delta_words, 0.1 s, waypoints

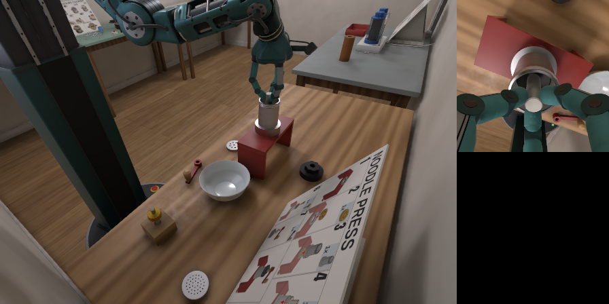R 98 297 607, 0 100 0, -65 0 -76, 13, tips 0 -14 152, 14 8 152, -12 7 152. Base. Camera 526, -3 64 77, 100 5 0

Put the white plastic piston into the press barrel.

R down 8 tipaway 0 close 12t500504498i495497497m505497497
